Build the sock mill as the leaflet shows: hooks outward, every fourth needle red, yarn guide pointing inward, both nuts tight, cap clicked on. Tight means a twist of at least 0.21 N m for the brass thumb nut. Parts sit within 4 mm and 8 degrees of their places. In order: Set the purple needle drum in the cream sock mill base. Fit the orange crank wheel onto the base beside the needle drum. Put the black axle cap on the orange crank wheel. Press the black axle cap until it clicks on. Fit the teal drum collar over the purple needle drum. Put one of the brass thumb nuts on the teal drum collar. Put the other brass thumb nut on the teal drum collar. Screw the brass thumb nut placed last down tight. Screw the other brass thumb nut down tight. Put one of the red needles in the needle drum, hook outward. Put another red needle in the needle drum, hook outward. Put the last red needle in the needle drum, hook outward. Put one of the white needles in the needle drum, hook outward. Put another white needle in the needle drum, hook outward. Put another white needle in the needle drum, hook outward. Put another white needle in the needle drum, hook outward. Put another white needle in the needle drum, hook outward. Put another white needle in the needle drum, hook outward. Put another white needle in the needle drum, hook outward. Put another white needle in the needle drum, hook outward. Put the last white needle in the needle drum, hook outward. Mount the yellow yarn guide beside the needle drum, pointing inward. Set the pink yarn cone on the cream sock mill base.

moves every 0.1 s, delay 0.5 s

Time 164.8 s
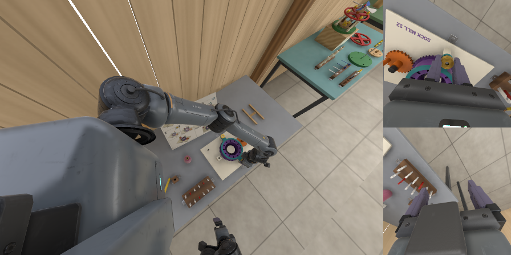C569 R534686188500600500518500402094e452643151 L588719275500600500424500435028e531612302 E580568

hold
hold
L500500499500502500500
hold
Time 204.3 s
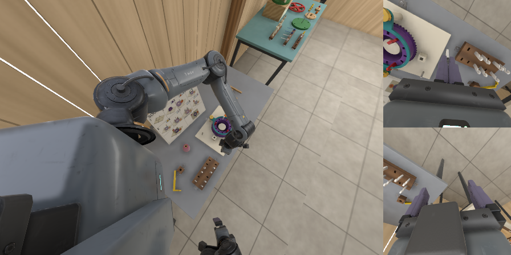C569 R534686188500600500518500402094e452643152 L555698297500600499473499404006e517589347 E580568

L521504553500479500500
L519515547501482500500
L513526532501487499500
L507531517500492499500
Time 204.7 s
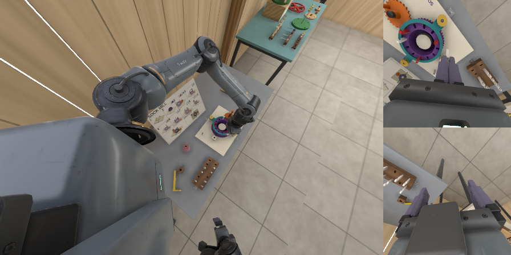C569 R534686188500600500518500402094e452643152 L565693324500600500510500400006e511584354 E580568

L503521507
L501507502
hold
hold
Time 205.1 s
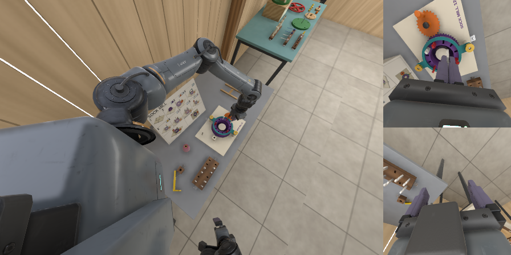C569 R534686188500600500518500402094e452643151 L573698344500600499537499407006e512588352 E580568

L500500499
hold
hold
L501500499
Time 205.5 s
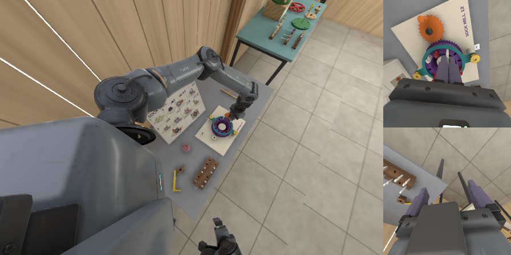C569 R534686188500600500518500402094e452643151 L574704346501600499539499408005e514591350 E580568

hold
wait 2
L498504500
L497507500501499500500
L497505500
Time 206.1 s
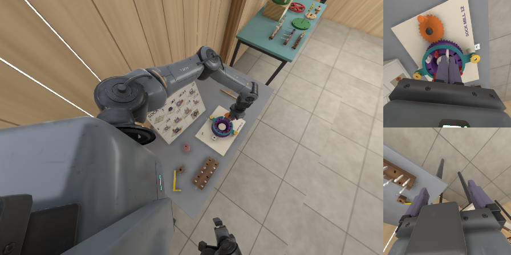C569 R534686188500600500518500402094e452643151 L574704346501600499539499408005e514591349 E580568

L499502500
L500504500
L500508500
L500513500
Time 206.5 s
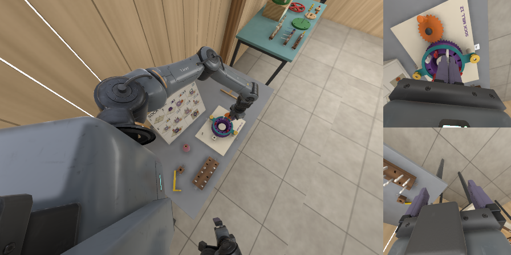C569 R534686188500600500518500402094e452643151 L574705346500600500539499408005e514592349 E580568

L501517500
L500519500
L500518500
L500511500
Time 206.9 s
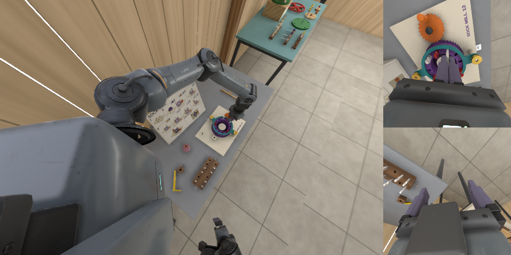C569 R534686188500600500518500402094e452643151 L573707346500600500540500408006e514593348 E580568

hold
hold
hold
hold
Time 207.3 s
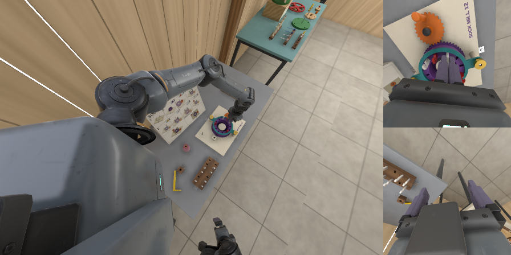C569 R534686188500600500518500402094e452643151 L573715346500600500540500408005e516598344 E580568

L500500501
hold
hold
hold
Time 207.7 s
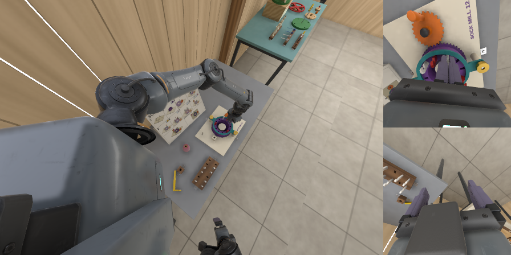C569 R534686188500600500518500402094e452643151 L573716346500600500540500408005e516599343 E580568

L499500501500500500510
L499500501500500500509
L500500500
hold
